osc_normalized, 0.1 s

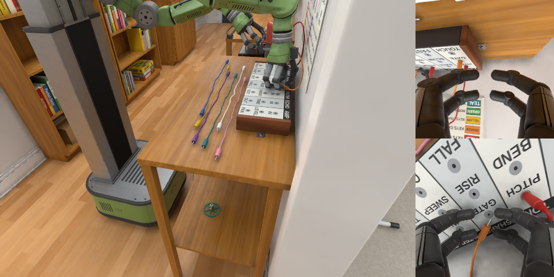R 702 -12 807, 11 -5 -99, 50 87 1, 26, tips 18 -21 130, 18 21 131, -18 20 131, -18 -20 131. L 605 253 868, 75 -13 -64, 17 99 -1, 16, tips 18 16 131, 18 -16 131, -18 -16 130, -18 16 131. Base. Camera 689 -800 1183, -25 75 -61, 96 28 -4

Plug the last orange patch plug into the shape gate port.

[0.000, 0.000, 0.000, 0.000, 0.000, 0.000, 0.60, 0.000, 0.000, 0.000, 0.000, -0.006, 0.001, 0.000, 0.000, 0.000, 0.000, 0.000, 0.000, 0.000, 0.000, 0.000, 0.000, 0.000, 0.000, 0.74, 0.000, 0.000, 0.000, 0.000, 0.000, 0.000, 0.000, 0.000, 0.000, 0.000, 0.000, 0.000, 0.000, 0.000, 0.000]
